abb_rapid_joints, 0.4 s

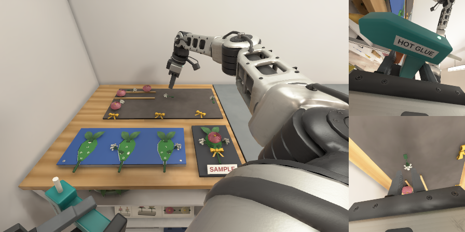R joints 95 53 -106 37 -66 75 128, 562 -514 940, 22 15 -96, -55 84 0, 21. L joints 3 33 -28 135 89 -55 -137, 268 -16 977, 0 -99 -17, 0 -17 99, 53. Torso joints 399. Base. Head -46 40. Camera 100 -61 1282, 54 -55 -64, -71 -70 0
T_ROB_R: MoveAbsJ [94.8,52.6,-106.3,37.4,-66.1,75.1,128.5], vmax, fine, tool0;
T_ROB_R: g_MoveTo 20.9;
T_ROB_L: MoveAbsJ [2.8,33.2,-27.6,135.2,88.6,-54.8,-137.3], vmax, fine, tool0;
T_ROB_L: g_MoveTo 52.6;
Set_torso [399.1];
Set_base [0.0,0.0,0.0];
Set_head [-45.6,40.1];

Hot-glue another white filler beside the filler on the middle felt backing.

T_ROB_R: MoveAbsJ [94.3,53.0,-106.3,38.4,-66.3,74.3,128.6], vmax, fine, tool0;
T_ROB_L: MoveAbsJ [2.8,33.2,-27.6,135.3,88.6,-54.8,-137.2], vmax, fine, tool0;
T_ROB_L: g_MoveTo 52.0;
